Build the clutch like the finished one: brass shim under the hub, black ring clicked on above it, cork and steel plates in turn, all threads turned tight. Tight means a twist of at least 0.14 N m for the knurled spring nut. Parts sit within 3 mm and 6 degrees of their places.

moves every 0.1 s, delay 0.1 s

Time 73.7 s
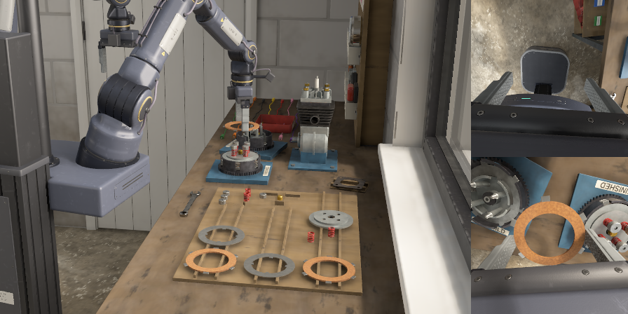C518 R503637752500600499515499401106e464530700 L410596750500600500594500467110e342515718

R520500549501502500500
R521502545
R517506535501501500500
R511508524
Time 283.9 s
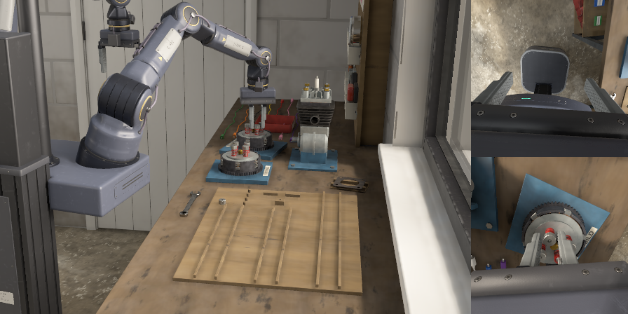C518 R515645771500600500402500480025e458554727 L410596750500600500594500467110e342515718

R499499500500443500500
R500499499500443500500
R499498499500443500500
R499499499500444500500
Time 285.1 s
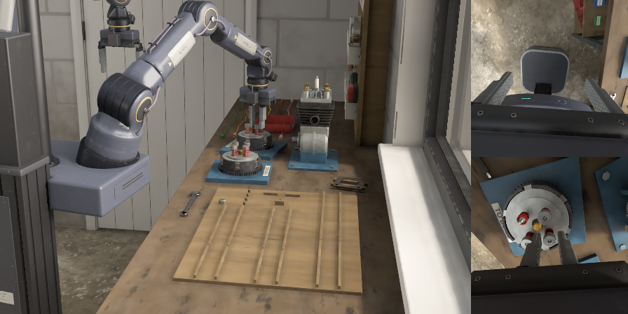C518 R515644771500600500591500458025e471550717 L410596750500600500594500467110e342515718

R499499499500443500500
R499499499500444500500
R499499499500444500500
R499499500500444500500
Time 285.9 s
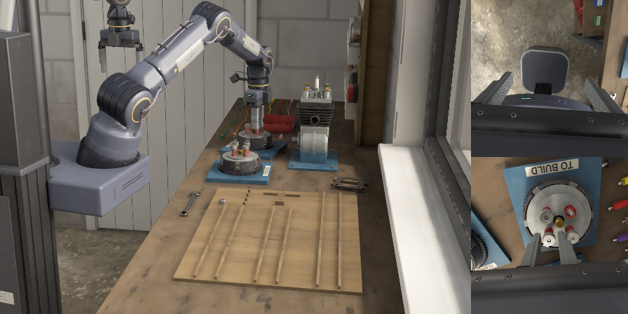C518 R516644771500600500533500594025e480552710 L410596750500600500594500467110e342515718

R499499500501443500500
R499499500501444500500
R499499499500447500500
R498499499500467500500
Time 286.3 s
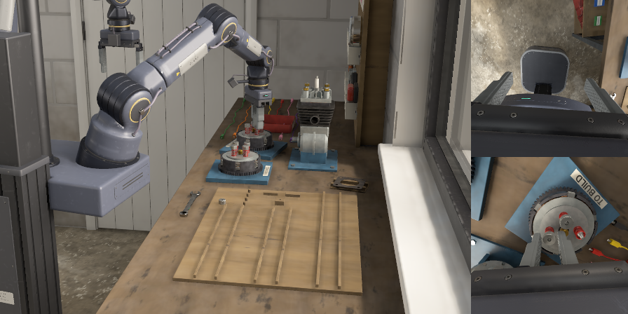C518 R516644771500600500452500588025e484553707 L410596750500600500594500467110e342515719

hold
hold
R499499499500500500475
hold
hold
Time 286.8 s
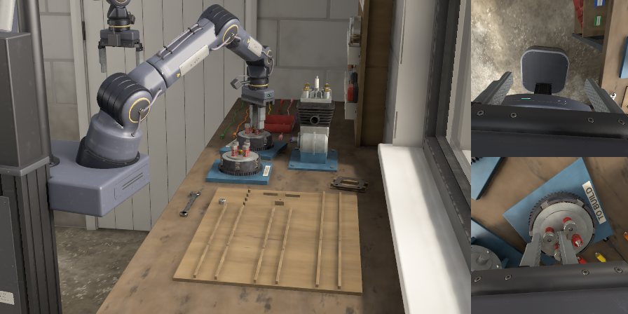C518 R515644771500600500436500577025e486554706 L410596750500600500594500467110e342515719

hold
hold
hold
R499499499500523499500
R499499499500547499500
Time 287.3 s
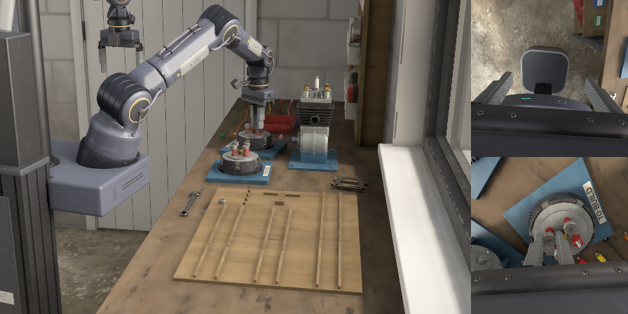C518 R515644771500600500436500577018e486554706 L410596750500600500594500467110e342515719

R499499499500556500500
R499499499500556500500
R499499500500557500500
R499499500500557500500e487497511
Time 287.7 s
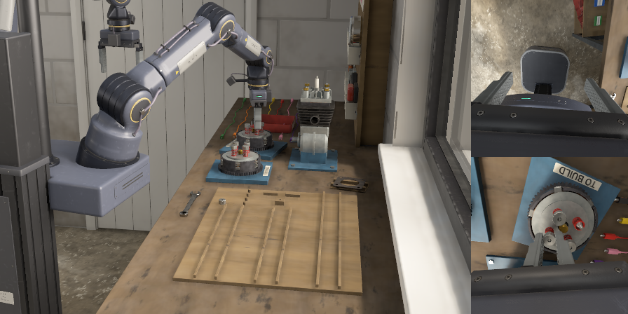C518 R515644771500600500505500600018e482552708 L410596750500600500594500467110e342515719

R499499500500557500500
R499499500500557500500
R499499500500557500500
R499499500500557499500
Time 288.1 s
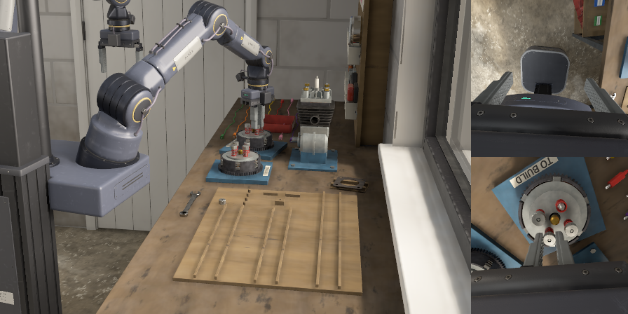C518 R515644771500600500578500563018e478551712 L410596750500600500594500467110e342515719

R499499500500557499500
R499499499500557500500
R499499499500557500500
R499499499500556500500
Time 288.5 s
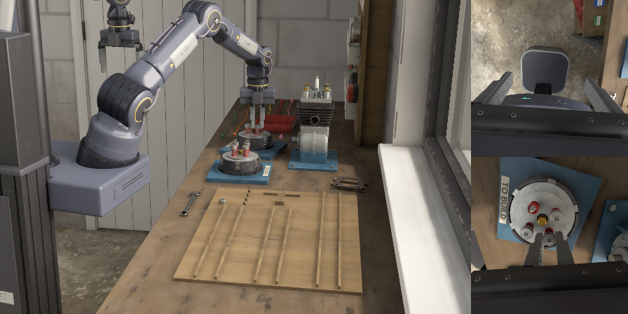C518 R515644771500600500599500484018e473550715 L410596750500600500594500467110e342515718

R499499499500557500500
R499499500500556500500
R499499500500558500500
R499499499500557500500
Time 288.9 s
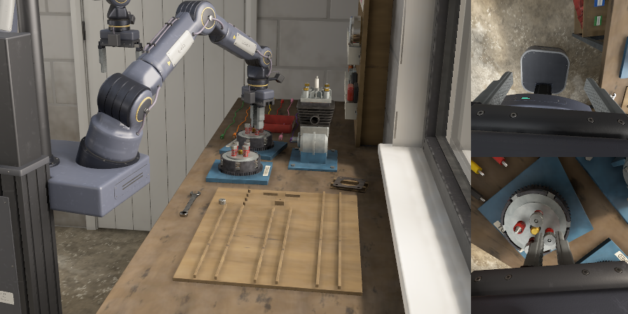C518 R515644771500600500555500417018e469550718 L410596750500600500594500467110e342515718

R499499499500558500500
R499499499500557499500
R499499499500557499500
R499500499500557500500
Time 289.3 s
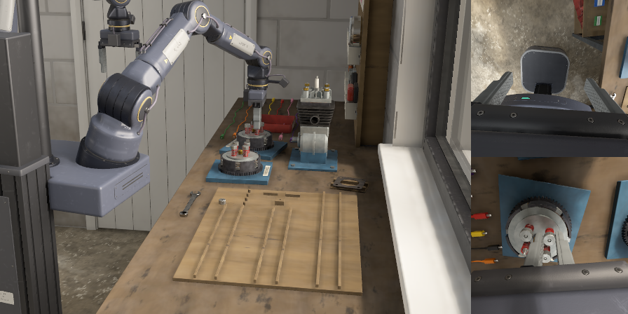C518 R515644771500600500475500403018e465551722 L410596750500600500594500467110e342515718

R499500499500557500500e488508512
R499500499500556500500
R499500499500557500500
R499500499500557500500
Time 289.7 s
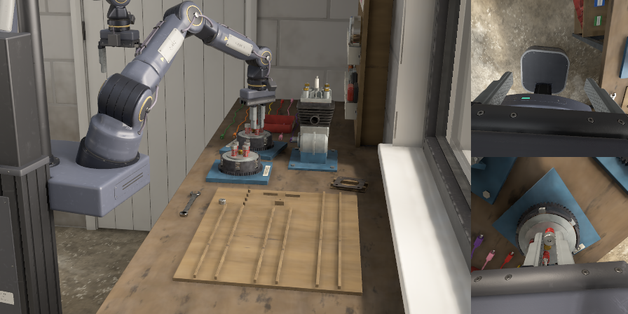C518 R515644771500600500412500453018e460553726 L410596750500600500594500467110e342515718

R499500499500557500500
R499500499500554500510
R499499499499534500507
R499499499499513500500
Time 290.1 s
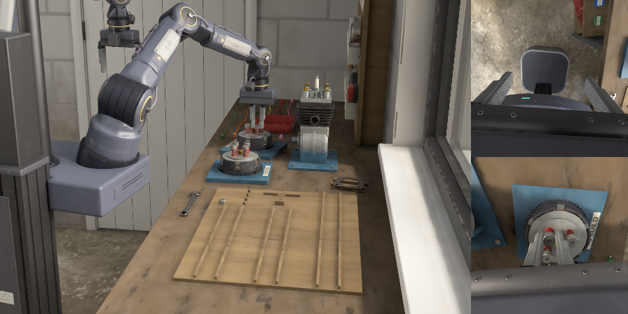C518 R515644771500600501405500532018e456555729 L410596750500600500594500467110e342515718

hold
hold
hold
R499499500500496499500
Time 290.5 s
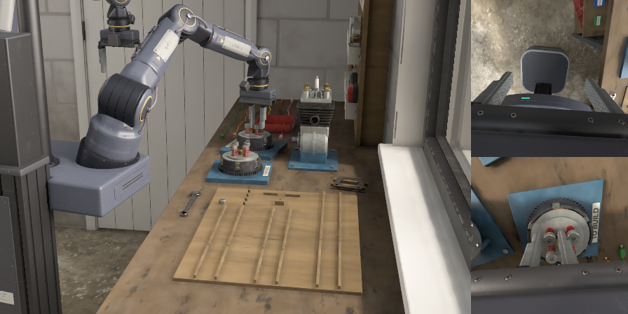C518 R515645771500600500410500543025e456556730 L410596750500600500594500467110e342515718

R499499500500477499500
R499499499500456500500
R500499498500445500500
R499499499500444500500
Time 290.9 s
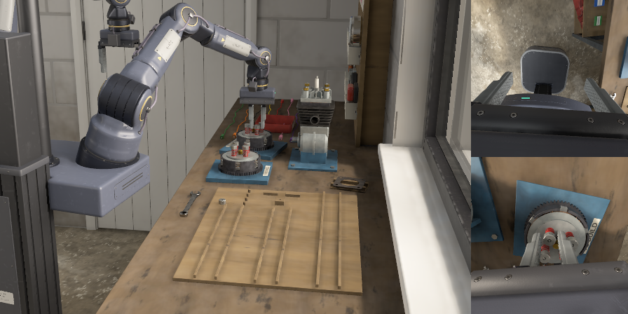C518 R515645771500600500400500501025e457555728 L410596750500600500594500467110e342515718

R499499499500444500500
R499499500500443500500e509498494
R499499499500444500500
R499499499500443500500
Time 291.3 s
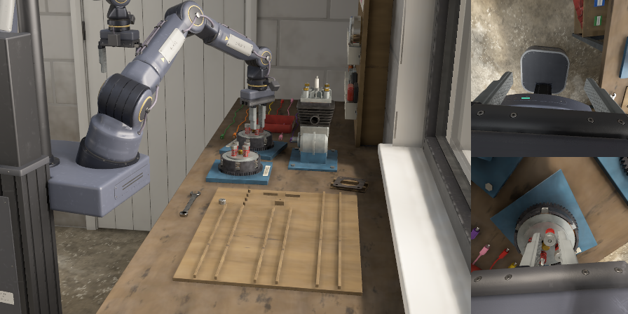C518 R515645771500600500432500427025e461552725 L410596750500600500594500467110e342515718

R499498499500443500500
R499498499500443500500
R499499500500444500500
R499499499500444500500
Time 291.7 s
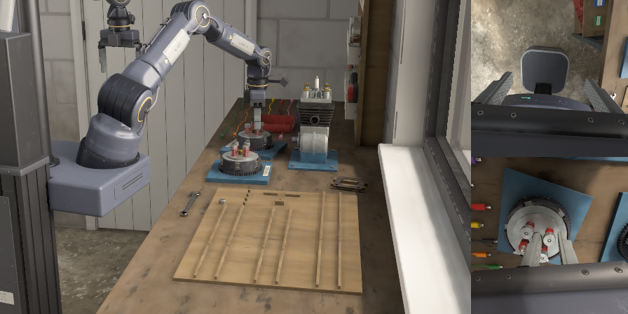C518 R515645771500600500509500400025e466550721 L410596750500600500594500467110e342515718

R499499499500443500500
R499499499500444500500
R499499499500444500500
R499499500500443500500
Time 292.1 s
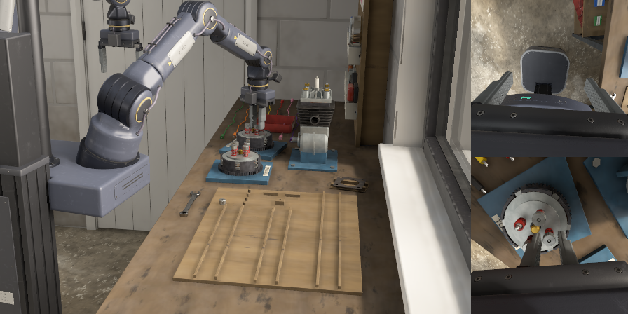C518 R515645771500600500579500439025e471550717 L410596750500600500594500467110e342515718

R499499500500443499500
R499499499500447499500e506501496
R499498499500466500500
hold
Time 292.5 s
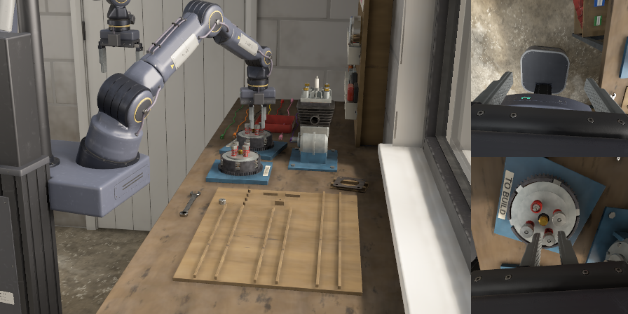C518 R515645771500600500599500512025e475550714 L410596750500600500594500467110e342515718

R499499499500498500500
R498499500500500499475
hold
R499499499
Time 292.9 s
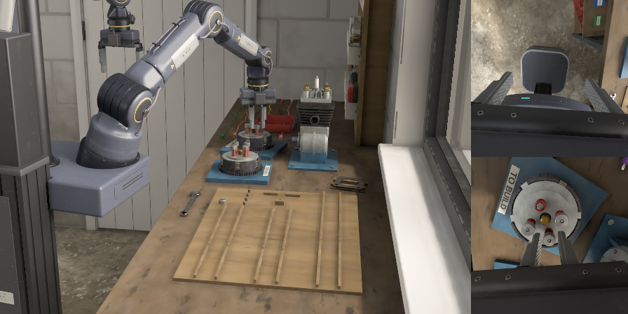C518 R515644771500600500598499517025e475550714 L410596750500600500594500467110e342515718

hold
hold
hold
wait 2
R499499499500521500500
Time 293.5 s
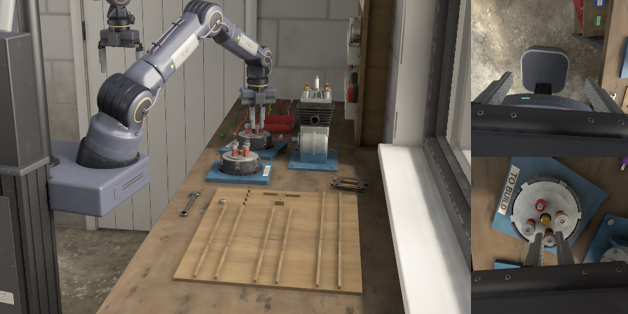C518 R515644771501600500599499517018e475550714 L410596750500600500594500467110e342515718

R499499499500541500500
R499499499500550500500
R499499499500550500500
R499499499500551500500
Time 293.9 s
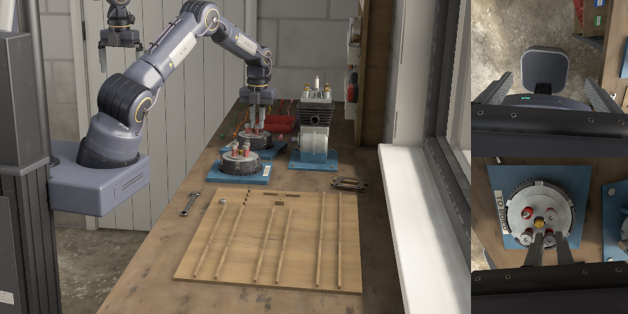C518 R515645771500600500592500461018e472550716 L410596750500600500594500467110e342515718

R499499499500551500500
R499499499500551500500
R499499499500551500500
R499499499500550500500
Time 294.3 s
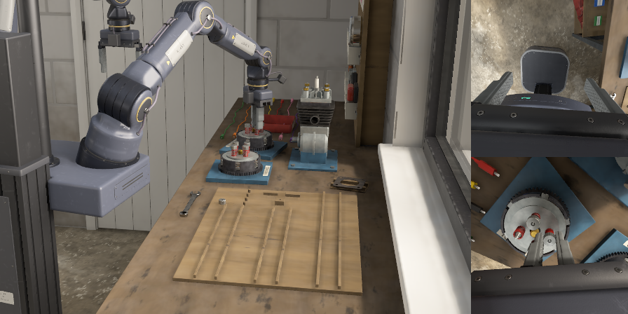C518 R515645771500600500541500409018e468550719 L410596750500600500594500467110e342515718

R499499499500550500500
R499499499500551500500
R499499500500551500500
R499499500500551500500
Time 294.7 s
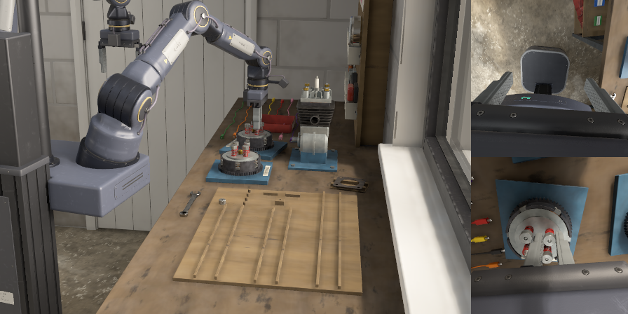C518 R515645771500600500469500405018e465551722 L410596750500600500594500467110e342515718

R499499500500551499500
R499499500500551499500
R499499500501550500500e489506510
R499499500501551500500
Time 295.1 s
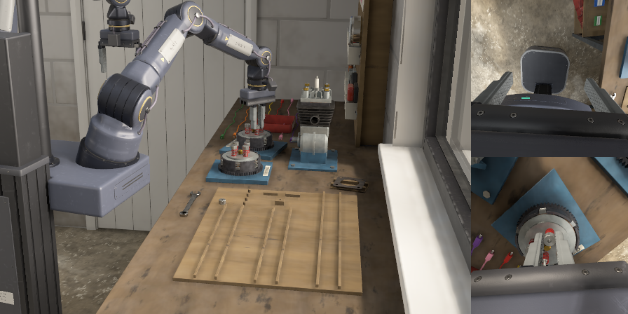C518 R515645771500600500413500451018e461553725 L410596750500600500594500467110e342515718

R499499500500547499500
R500499499500531499500
hold
R500499499
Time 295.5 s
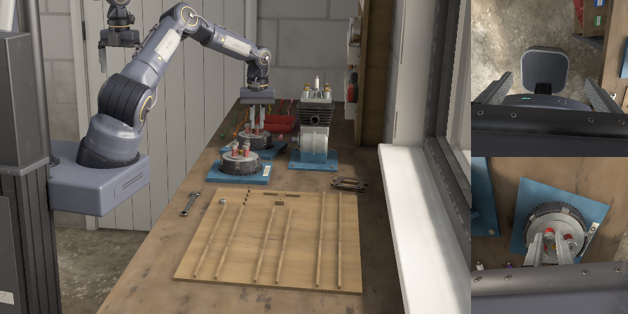C518 R515645771500600500400500503018e457555728 L410596750500600500594500467110e342515718

R499499499500501500500
hold
hold
R499499499500500500510
R499499499500500500507
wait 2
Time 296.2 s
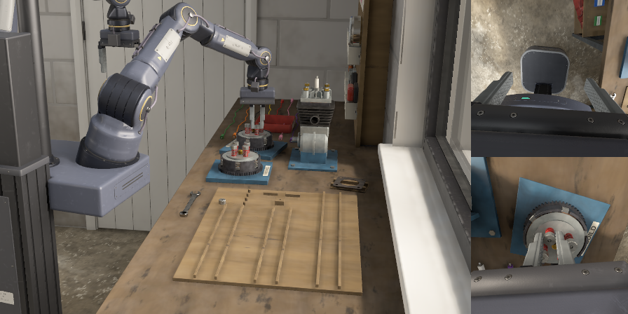C518 R515645771500600500400500503026e457554728 L410596750500600500594500467110e342515718

hold
hold
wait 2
R499491500
R499483496500498500504
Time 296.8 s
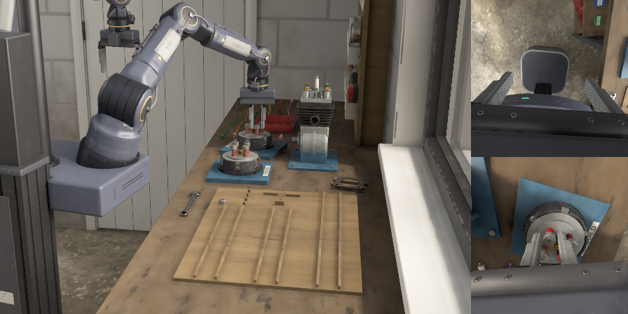C518 R515645771500600500400500504025e457554728 L410596750500600500594500467110e342515718

R495482479500488500500
R490487460500476500500
R487492448500468500500
R486496445500465500500
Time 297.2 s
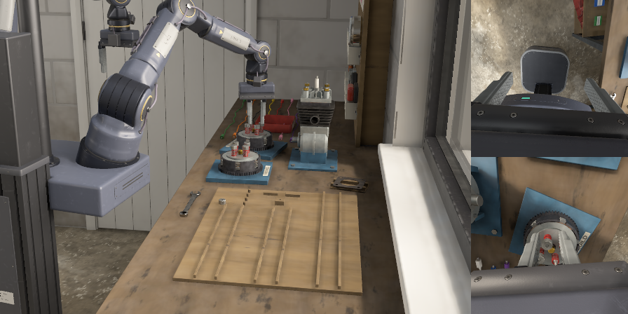C518 R514639763500600500401500486029e455545722 L410596750500600500594500467110e342515718

R486499443500462500500
R487500445500460500500
R487500443499458500500
R486500443499457500500
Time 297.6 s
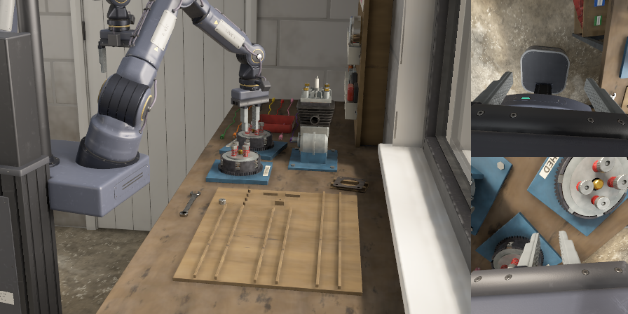C518 R508638740500600501422501437029e456530706 L410596750500600500594500467110e342515719

R486501444499457500500
R486501444500456500500
R487501443500456500500
R486502443499455500500
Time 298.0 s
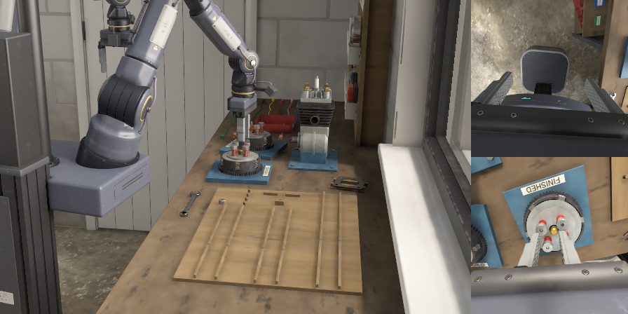C518 R503639716500600501475501403029e460521686 L410596750500600500594500467110e342515719

R486503445499456500500
R487504446499457500500
R487506445500458500500
R487508446500459500500
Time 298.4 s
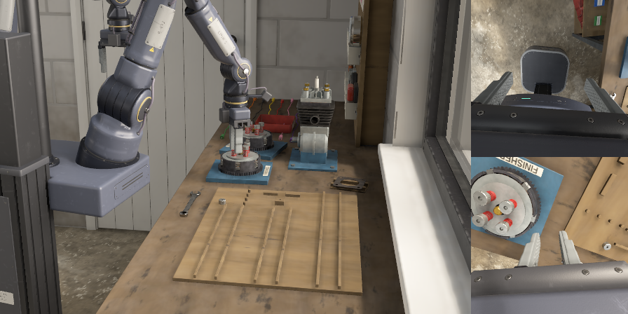C518 R498640692500600500539500408029e460517667 L410596750500600500594500467110e342515719

R487510447499461500500
R487513448499462500500
R489517455499466500500
R490521459499469499500
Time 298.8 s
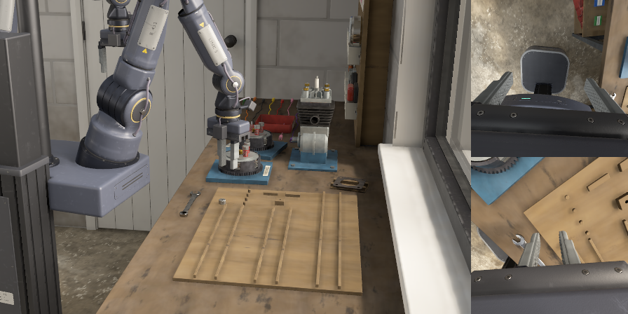C518 R492645670500600501583500444029e459517657 L410596750500600500594500467110e342515719

R492523468500474499500
R495524479500480500500
R497521488499486500500
R499510495499493500500
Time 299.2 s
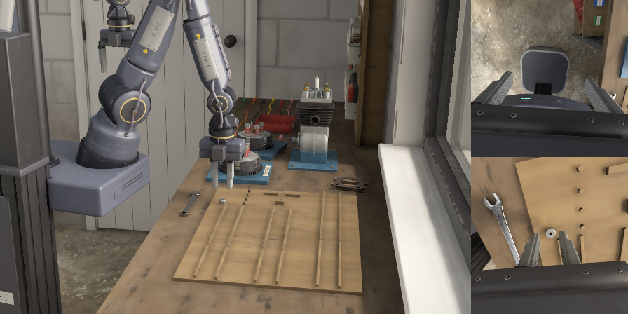C518 R489655656500600501598500479029e468521659 L410596750500600500594500467110e342515719

hold
hold
hold
R499504499
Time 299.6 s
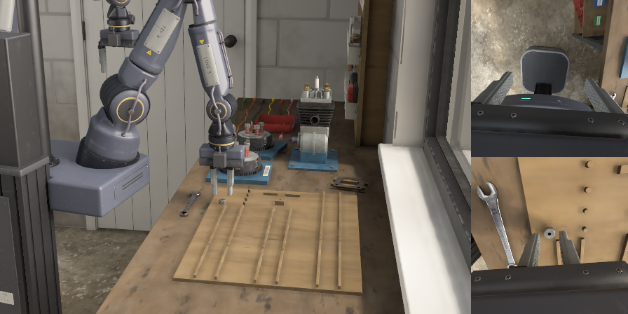C518 R489657655500600500599500485029e471523659 L410596750500600500594500467110e342515719

R498508499
R498510499
R499510500501500500500
R499509500
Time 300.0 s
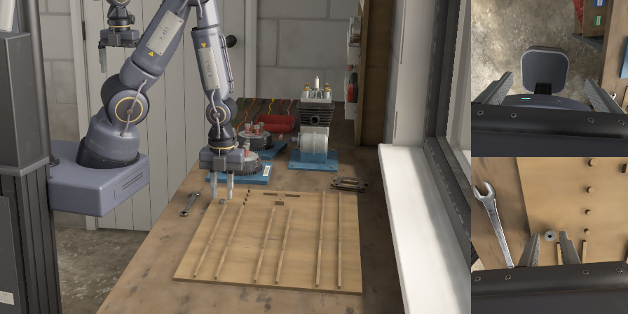C518 R489660655500600500599500485029e474525659 L411596750500600500594500467110e342515719

R499506499
R499502499
hold
hold
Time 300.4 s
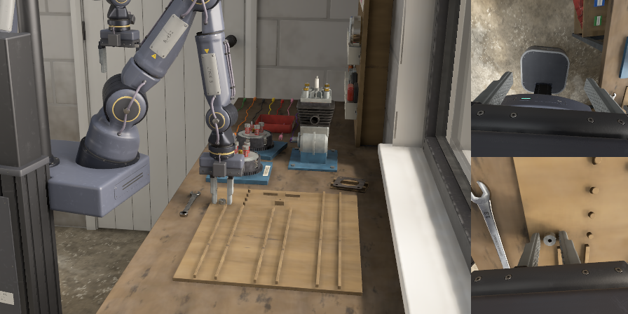C518 R489663655500600500599500485029e478527658 L411596750500600500594500467110e342515719

R499499500500500500481
hold
hold
hold
hold
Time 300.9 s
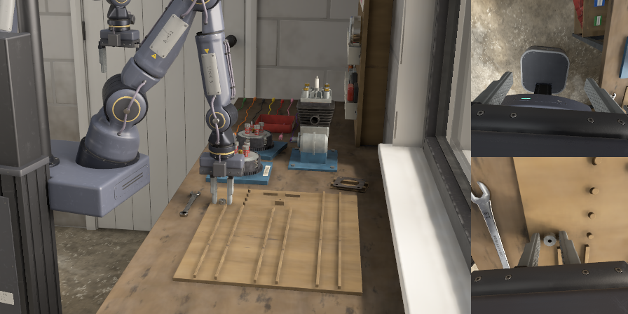C518 R489663655500600500599500485028e478527658 L410596750500600500594500467110e342515719

hold
hold
hold
R499490499
R499479502500499500500
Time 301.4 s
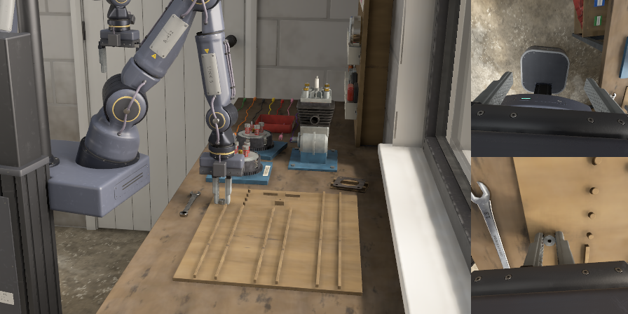C518 R489663655500600500599500485018e478527658 L411596750500600500594500467110e342515719

R501468513500492500500
R503462524500486500500e458477492
R505467536500482500500
R508475545500480499500
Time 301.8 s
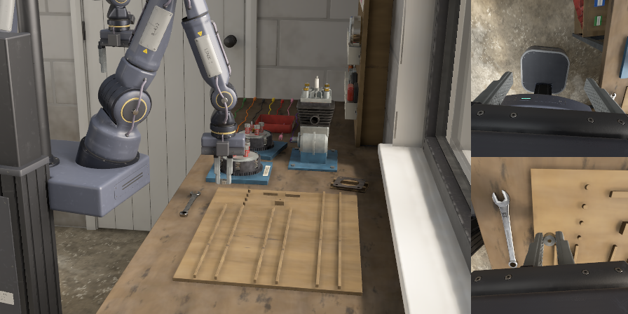C518 R490650662500600500600500499018e464519658 L410596750500600500594500467110e342515719

R509482552500478500500
R509486554500477500500
R508489553500477500500
R508491554501476500500
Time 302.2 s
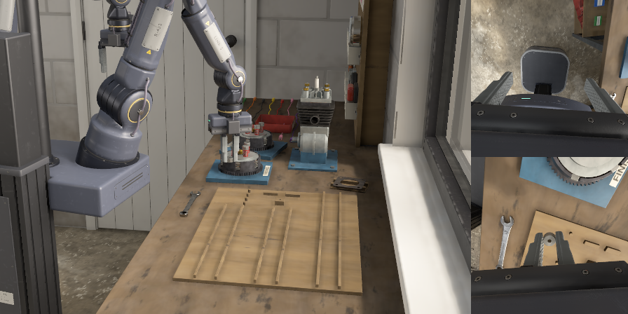C518 R495642684500600499595500531018e461517658 L411596750500600500594500467110e342515719

R508493555501475500500
R508494555501475500500
R508495554501475500500
R509495554501475500500
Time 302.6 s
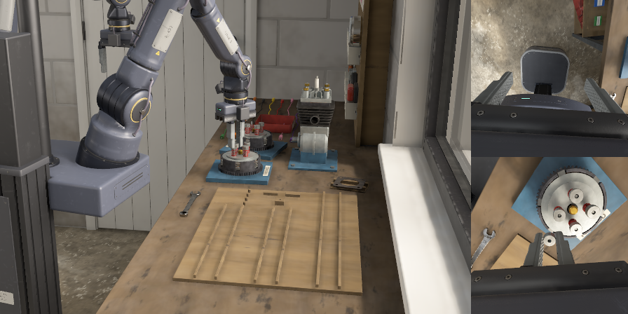C518 R498640708500600500577501563018e466520668 L410596750500600500594500467110e342515719

R509496554501475499500
R508497554501475499500
R508497553500475500500
R509496554500475500500
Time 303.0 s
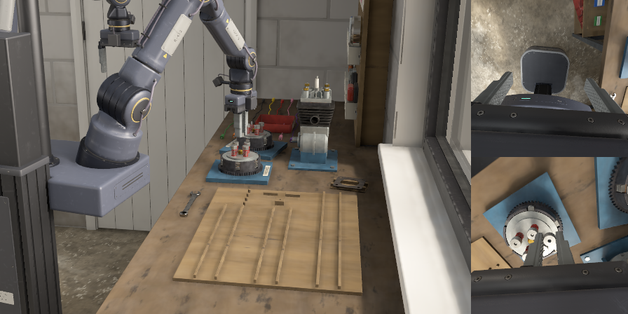C518 R502639731500600500549500587018e471526680 L410596750500600500594500467110e342515719

R509497555501475500500
R509498556501476499500
R509498555501477499500e507527536
R508498555501478500500
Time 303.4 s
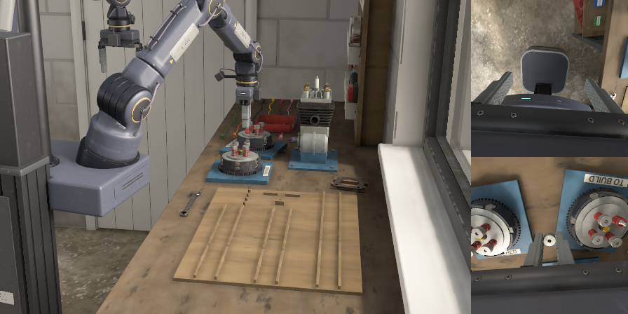C518 R506638755500600500515500599018e476535694 L410596750500600500594500467110e342515719

R508499553501480500500
R509501551500481499500
R507503541500485499500
R504504529501490499500
